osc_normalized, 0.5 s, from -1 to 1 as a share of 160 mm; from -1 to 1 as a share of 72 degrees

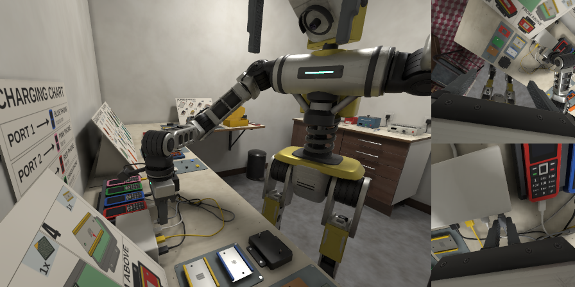R 502 -222 40, 0 -1 -100, -36 -93 1, 15. L 449 57 447, 0 0 -100, 0 -100 0, 110. Base. Camera 736 181 380, -71 -65 -28, -68 73 2

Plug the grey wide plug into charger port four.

[0.091, -0.040, -0.003, 0.000, 0.000, 0.000, 1.00, 0.000, 0.000, 0.000, 0.000, 0.000, 0.000, -1.00, 0.000, 0.000, 0.000]
